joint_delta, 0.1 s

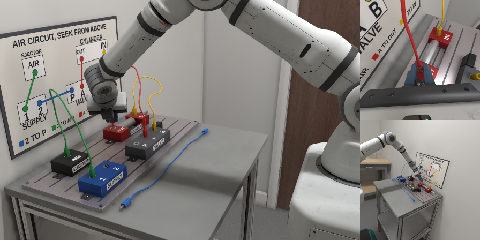R joints -6 52 82 -61 45 110, 761 -64 85, 33 -58 -74, -86 -51 2, 14. Torso joints 544. Base. Camera 110 782 495, 41 -84 -37, -90 -43 -1

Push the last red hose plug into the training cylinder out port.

R500509500492495511486 B500500500
